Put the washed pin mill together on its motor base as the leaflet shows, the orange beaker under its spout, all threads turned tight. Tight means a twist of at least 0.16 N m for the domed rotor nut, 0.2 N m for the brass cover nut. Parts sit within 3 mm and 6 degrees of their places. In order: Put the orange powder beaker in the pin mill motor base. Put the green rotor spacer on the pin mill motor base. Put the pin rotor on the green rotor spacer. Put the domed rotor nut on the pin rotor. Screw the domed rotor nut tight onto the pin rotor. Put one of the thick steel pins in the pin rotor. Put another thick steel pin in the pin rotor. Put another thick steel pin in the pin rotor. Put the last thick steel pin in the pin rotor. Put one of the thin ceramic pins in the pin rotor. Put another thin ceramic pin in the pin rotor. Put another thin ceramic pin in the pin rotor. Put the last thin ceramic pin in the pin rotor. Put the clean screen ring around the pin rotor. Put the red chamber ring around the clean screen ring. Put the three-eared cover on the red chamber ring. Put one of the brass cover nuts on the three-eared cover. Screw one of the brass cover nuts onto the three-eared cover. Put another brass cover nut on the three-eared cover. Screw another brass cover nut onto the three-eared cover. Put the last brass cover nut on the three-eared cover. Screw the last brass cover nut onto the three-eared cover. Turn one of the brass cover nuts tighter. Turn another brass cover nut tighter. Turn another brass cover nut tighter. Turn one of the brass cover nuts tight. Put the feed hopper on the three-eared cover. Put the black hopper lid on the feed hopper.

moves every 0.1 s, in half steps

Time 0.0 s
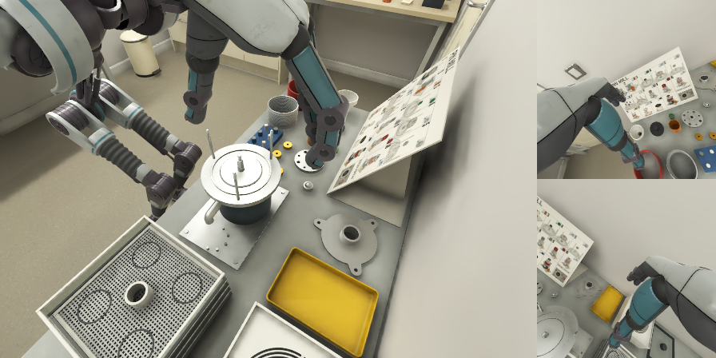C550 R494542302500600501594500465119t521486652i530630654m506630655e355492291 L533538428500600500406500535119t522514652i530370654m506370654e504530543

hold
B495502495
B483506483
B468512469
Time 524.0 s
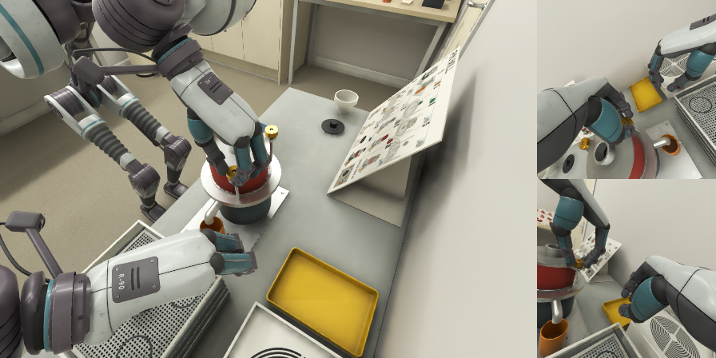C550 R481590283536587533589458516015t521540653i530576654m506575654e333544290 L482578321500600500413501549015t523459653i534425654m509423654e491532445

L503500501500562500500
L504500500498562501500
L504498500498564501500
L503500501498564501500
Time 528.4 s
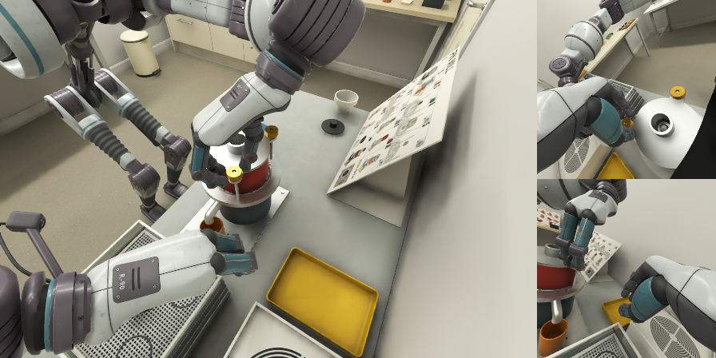C550 R481590283536587533589458516015t521540653i530576654m506575654e333544290 L482578321500600499588501548028t523466653i535421653m509415654e487557434

L499500498500494500500t497508500i499491501m500496501
L500500500498494501500t498504501m500499501
L500500500498494501500t500501500m500501500
L501500502500496500500
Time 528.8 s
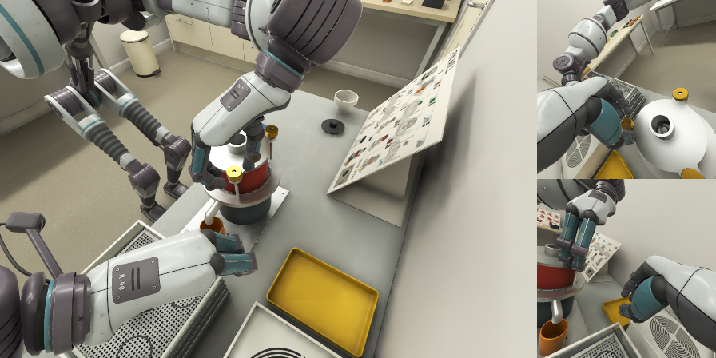C550 R481590283536587533589458516015t521540653i530576654m506575654e333544290 L482578321499600499586501552037t521471653i534414654m509413655e488558435

L500500500m500501500
Lt500499500
hold
L500498500500498500500
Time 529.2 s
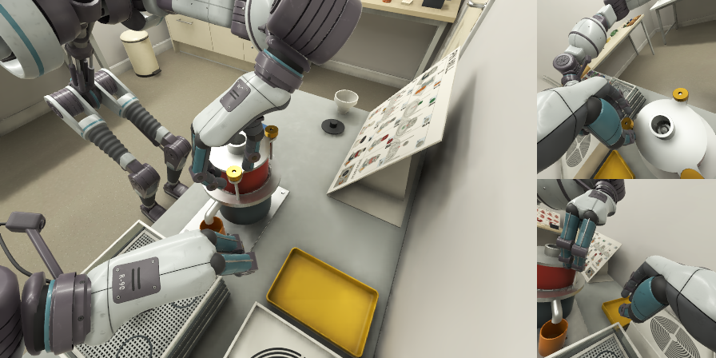C550 R481590283536587533589458516015t521540653i530576654m506575654e333544290 L482578321500600499586501552036t521470653i534414654m509413655e488557435

L503498501500488500500
L504498500502474499500
L504500500500450500500e532500549
L502500499500428500500
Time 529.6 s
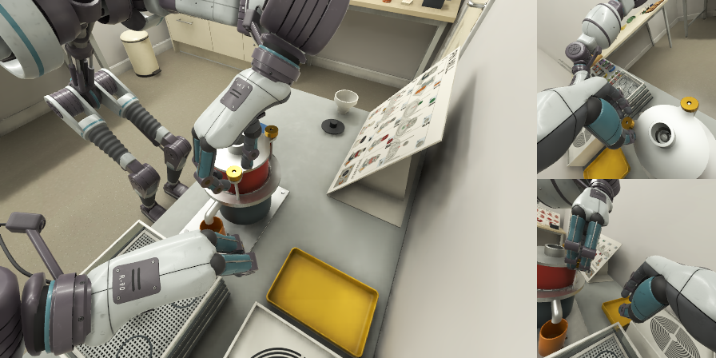C550 R481590283536587533589458516015t521540653i530576654m506575654e333544290 L483578321500600500569500573036t521470653i534414654m509413655e491558440

L502500504498418501500
L499498503498416501500
L498500501498416501500e525474554
L497500499497418499500
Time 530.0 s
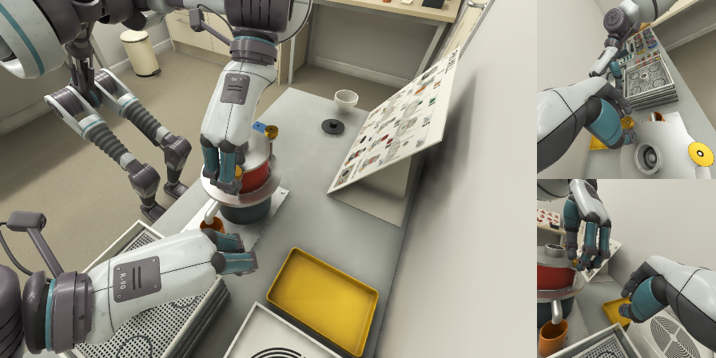C550 R482590283536587533589458516015t521540653i530576654m506575654e333544290 L483578321500600500515500599036t521470653i534414654m509413655e498555454

L497500499497418499500
L497500499497416499500e501456506
L497500499500414500500
L497500499500414500500e485454476
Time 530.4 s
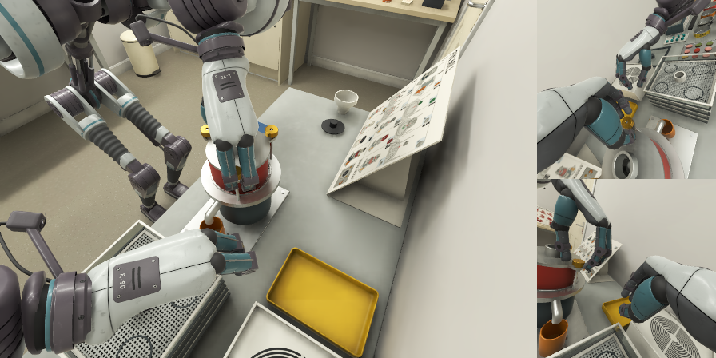C550 R482590284536587533589458516015t521540653i530576654m506575654e333544290 L483578321499600500455500589036t521470653i534414654m509413655e499546456

L499500498499416498500
L499500498501416497500
L499500498501414497500e463462438
L499498498501414497500
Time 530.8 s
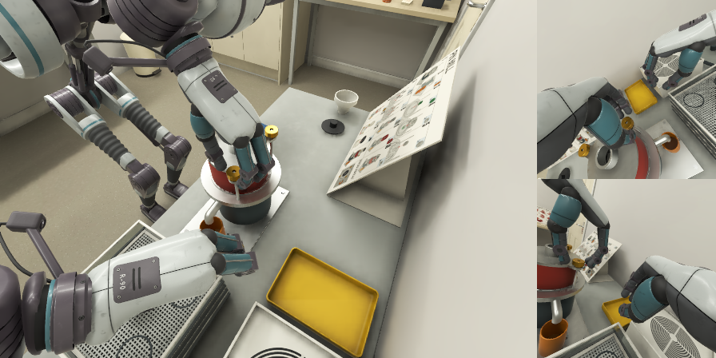C550 R482590283536587533589458516015t521540653i530576654m506575654e333544290 L483578321500600498412501547036t521470653i534414654m509413655e493539446

L499498498504414498500
L497504499504418498500e446462425
L499502498504432498500e445434441
L500498500503448497500m500502500e453442455
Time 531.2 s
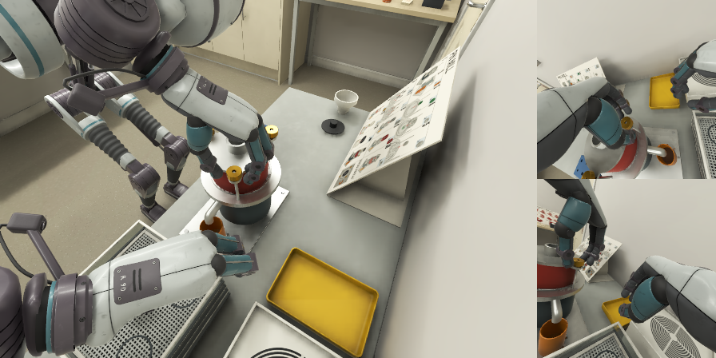C550 R482590283536587533589458516015t521540653i530576654m506575654e333544290 L483578320500600499400500495036t521470653i534414654m509414655e483531433

L501496502502472499500t500496500i500503500m500505500
L500498500502494499500m500505500
L503502501502504499500t500496500i500504500m500505500
L500502500500508500500t500497500i500503500m500505500
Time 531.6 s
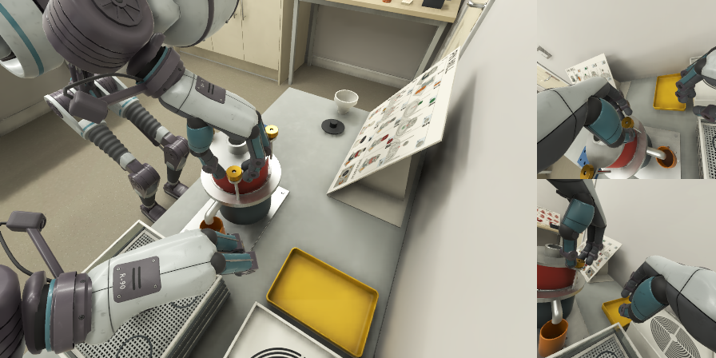C550 R482590283536587533589458516015t521540653i530576654m506575654e333544290 L483578321500600500401500490026t522466653i534418654m509420655e480528430

L500500500500508500500t500497500i500503500m500505500
L498498501500506500500t500497501i500504501m500505500
Lt500497500m500500499
L500500500500502500500t500495500i500505500m500500499
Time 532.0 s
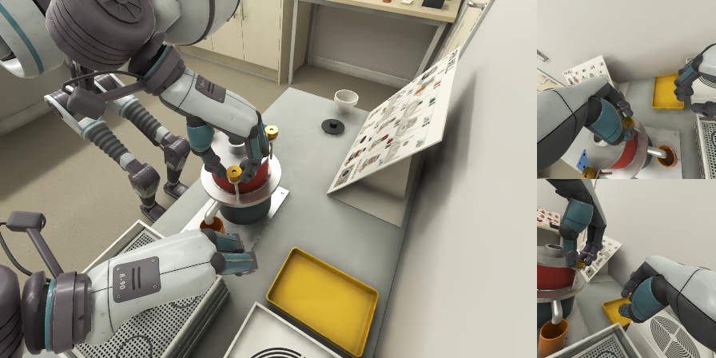C550 R482590283536587533589458516015t521540653i530576654m506575654e333544290 L483578321500600500400500493020t522463654i534422655m509422655e481528431

Lt500499499i500507499
Lt500495499i500504499m500503499
Lt501482495i498508497m499509497
L500500500500510500500t503472491i498512496m499513495
L500500500500524500500i498512496
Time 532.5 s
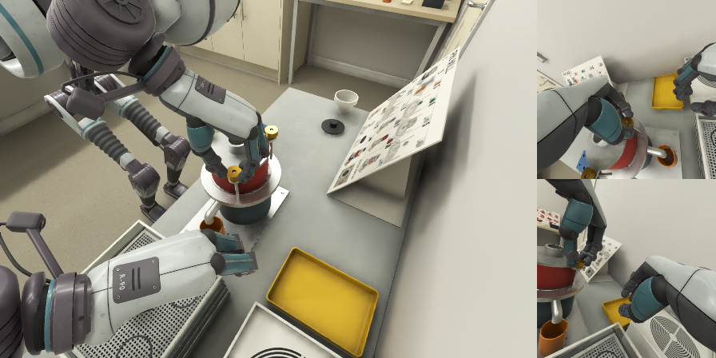C550 R481590283536587533589458516015t521540653i530576654m506575654e333544290 L483578321501600500400501496016t522460653i534425654m509424654e482528432

L500500500500540500500t503472489i498514495m499513494
L502500499500554500500t503468488i497515495m499515494
L502500499498562501500t502465486i497517494m500516493
L502500499498564501500t500464484i496519493
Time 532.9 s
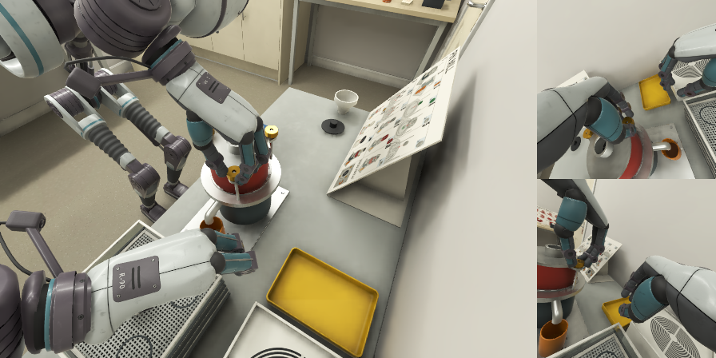C550 R481590284536587533589458516015t521540653i530576654m506575654e333544290 L483578321501600500403501525014t526460653i534425655m507426654e488529441

L501500497498564501500t497464484
L498500496498562501500t494464484
L500500500500548500500
L502500504501532502500t492467485i498514494m499517492
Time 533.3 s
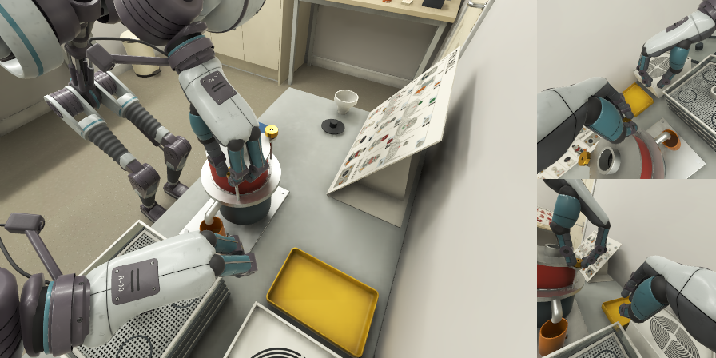C550 R481590283536587533589458516015t521540653i530576654m506575654e333544290 L483578320501600500425501566010t531457652i533429654m508425654e494534450

L502498504499524503500
L501498502499522503500t489468486
L501498502498522501500t487469486
L501498502500522500500
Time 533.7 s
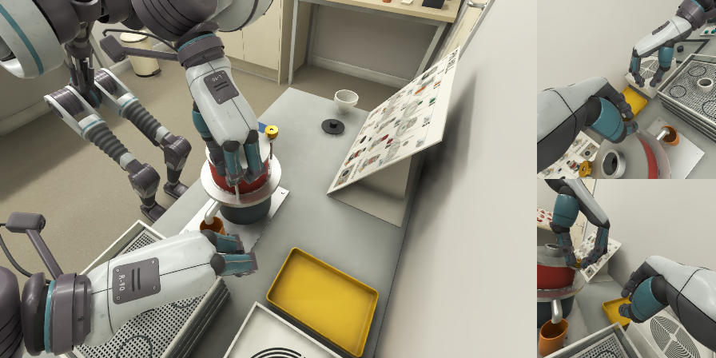C550 R481590283536587533589458516015t521540653i530576654m506575654e333544290 L483578320501600499436501577008t533456652i534429654m507425654e496536453

L501498502500524500500t485469486
L503498503501524502500
L509500507501522502500t495472487i498512495m500519491
L509506505501520502500i498511496
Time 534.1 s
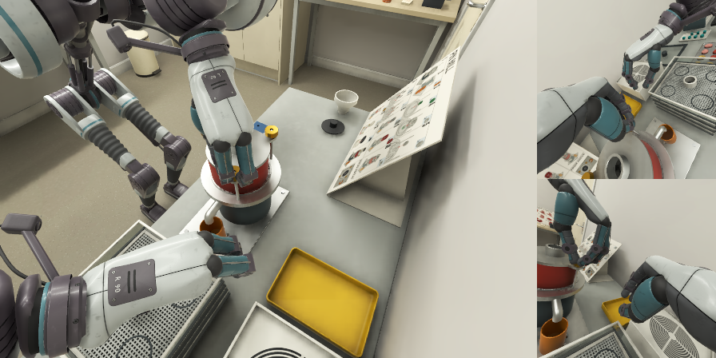C550 R481590283536587533589457516015t521540653i530576654m506575654e332544290 L481577320500600499450501587000t530448650i533433652m508424654e497539455

L506506504500520500500
L503506503500522500500i497513495m499519491
L503506503500536500500t495474488m499519492
L505506502502550499500
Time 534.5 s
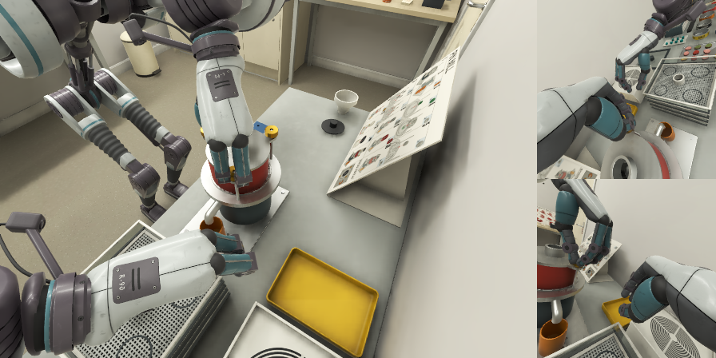C550 R481590283536587533589458516015t521540653i530576654m506575654e333544290 L481577319500600499467501595000t532447650i533433653m509427653e498542456

L505506502503560501500t494478490i498512495m499515494
L503508503503562501500t492482492i498510496m499512495
L506508504501562502500t492487494i498508497m499508497
L508506503501562502500t492488495m499506498
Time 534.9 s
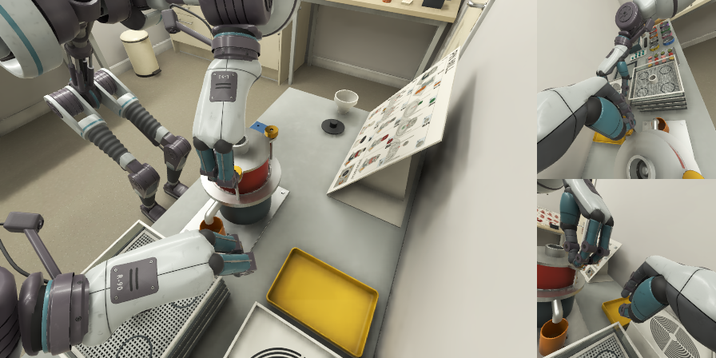C550 R481590283536587533589457516015t521540653i530576654m506575654e333544290 L480577319500600499511501599000t532446650i533432653m508432652e498549455

L510506502501562502500t492487495m500506498
L509504501500562500500i498510497
L509504501502562499500t493486494i498511496m500505497
L508506499502562499500
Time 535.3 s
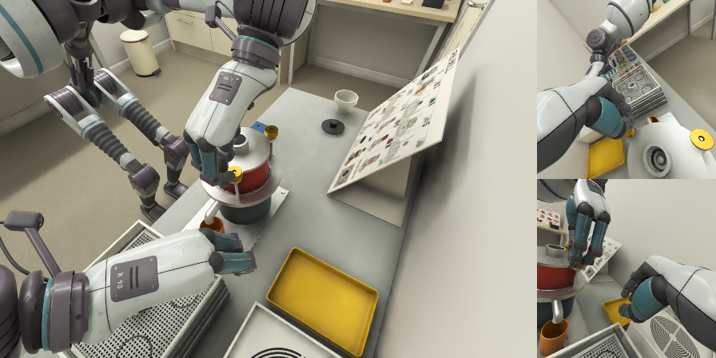C550 R481589284536587533589458516015t521540653i530576654m506575654e333544290 L480576319500600499553501585000t532444649i533430654m509435651e495555447

L506506499502562499500t493486494i498513495m499504498
L506506499502564499500t494484493i498515495m499504499
L506506498502562499500i498516494
L502502499500488500500t495483492i497518494m500503499
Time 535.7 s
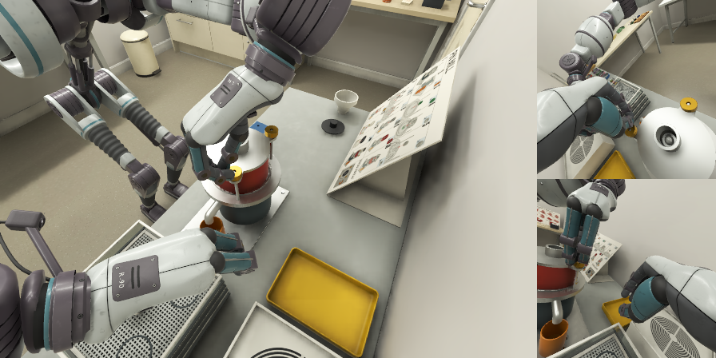C550 R481590284536587533589458516015t521540653i530576654m506575654e333544290 L480576319499600498585501553000t530441649i534428655m507441648e487555434

Lt496483492m500503499
Lt498482491i496519493
L501500502500500500500t499482491i496520492m500503499
Lt500481491i496521492m500503499
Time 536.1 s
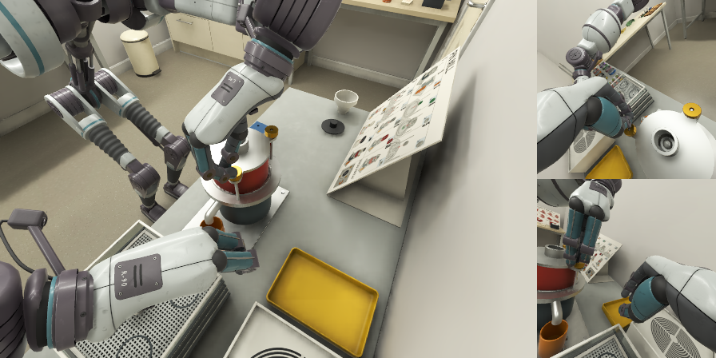C550 R482589284536588533589458516015t521540653i530576654m506575654e333544290 L480576320499600498575502566000t526440648i533429655m508443648e490557439

L498504496500496500500t499484492i497518493m500501500
L502504499500470500500t498490495i498515495m500499502
L503502503500442500500t497497498i499511497m501496503
L505502507500428500500t496504500i500508498m501493504
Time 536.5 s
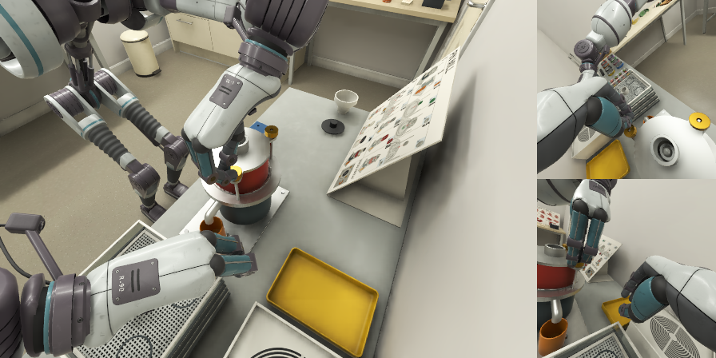C550 R481590283536587533589458516015t521540653i530576654m506575654e333544290 L480576319500600499560501580000t525440648i534429656m508443649e493557444

L504504505500426500500t498492496i498514495m500499501
L506506504500426500500t500480489i496520491m499506496
L505508502500426500500t500478489i495520491m499507496
L505508502498426501500
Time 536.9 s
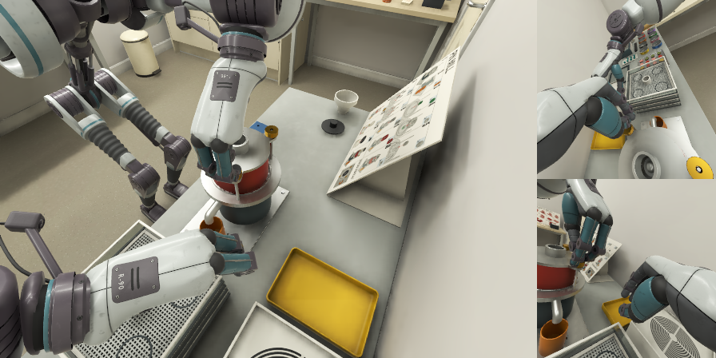C550 R481590283536587533589458516015t521540653i530576654m506575654e333544290 L481576319500600500511500599000t524437647i537433654m507444648e498554453

L503508503498426501500m500504498
L503508503500426500500
L504510500502424499500t502483491i493518492
L506510499502424499500
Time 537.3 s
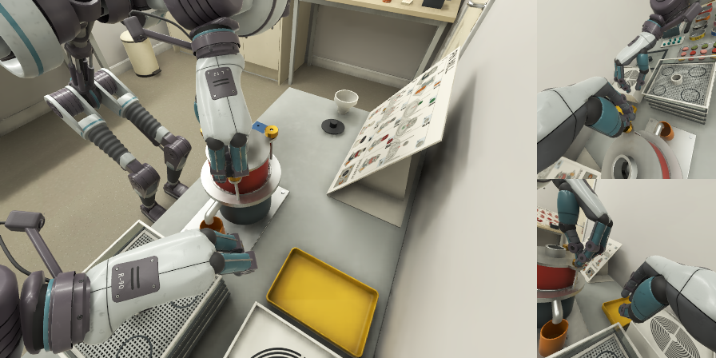C550 R481590284536587533589458516015t521540653i530576654m506575654e333544290 L481577320500600499465501594000t524435646i537433655m507445648e498548454

L507512501502424499500
L507514501502426499500t501489494i495516494m500501500
L507514501502426499500t499495498i496512496m500498502
L510516502502424499500t498502500i497509497m500495503
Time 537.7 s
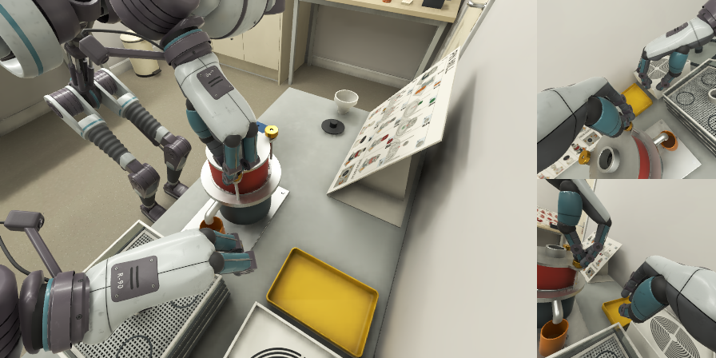C550 R481589284536587533589458516015t521540653i530576654m506575654e333544290 L481576320499600498418501558000t524435646i536431655m507445648e493544445

L510516502502430499500t497509502i498506499m500492505
L504514500502460499500t497506502i498507498
L503510501502492499500t499492497i496514495m500499501
L503508501503510501500t502481490i495519491m500505497
